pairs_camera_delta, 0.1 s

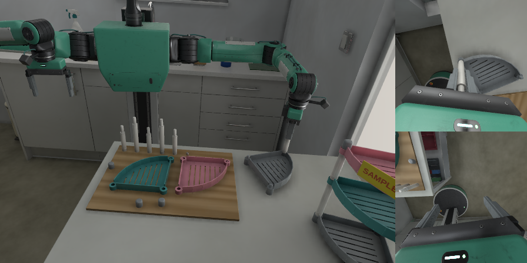R -515 -139 948, -5 85 52, -100 0 -10, 110. L 354 12 1023, -4 86 51, -39 46 -80, 17. Base. Camera 631, 5 -86 -52

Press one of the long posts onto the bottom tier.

R: position x=+2 y=+1 z=-2 rotation rx=+0.1 ry=+0.0 rz=+0.1 | L: position x=+0 y=+3 z=+3 rotation rx=-0.1 ry=-0.2 rz=+0.4 grip=-17 | base forward=+0 left=+0 turn_left=+0.0
